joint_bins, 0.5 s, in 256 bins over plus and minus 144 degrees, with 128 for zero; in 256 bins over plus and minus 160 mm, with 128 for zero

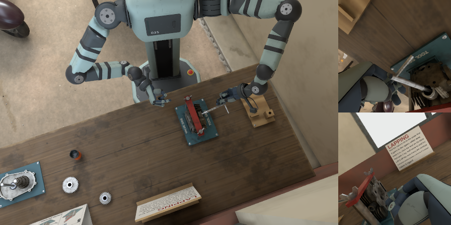R joints 49 45 57 131 -67 25 -70, 378 -15 101, 28 95 -17, 96 -29 -1, 0, tips 17 37 67, 15 40 104, 5 37 62, -8 34 55. L joints 131 55 25 108 24 -45 86, 430 195 134, 18 -94 -28, 47 -17 87, 0, tips 13 -52 97, 18 -36 103, 4 -24 95, -9 -37 47. Torso joints 770. Base. Camera 834 -45 1335, -31 2 -95, 13 99 -2

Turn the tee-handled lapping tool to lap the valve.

128 128 128 128 128 128 128 0 128 128 128 128 128 128 128 128 128 128 128 128 133 145 117 142 114 166 75 0 128 128 128 128 128 128 128 128 128 128 128 128 128 128 128 128
